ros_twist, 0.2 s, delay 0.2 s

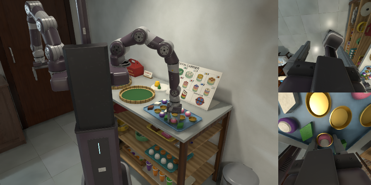R -98 -504 23, 1 1 -100, -40 -92 -1, 54. L 312 364 270, 0 0 -100, 27 -96 0, 94. Base. Camera -1199 -86 790, 89 -15 -43, -18 -98 -3

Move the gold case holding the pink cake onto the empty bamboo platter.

right_twist: {linear: {x: -0.002, y: 0.003, z: 0.001}, angular: {x: 0.01, y: -0.02, z: 0.00}}
right_gripper: {position: 0.049}
left_twist: {linear: {x: 0.000, y: 0.000, z: 0.000}, angular: {x: 0.00, y: 0.00, z: 0.00}}
left_gripper: {position: 0.094}
cmd_vel: {linear: {x: 0.000, y: 0.000}, angular: {z: 0.00}}
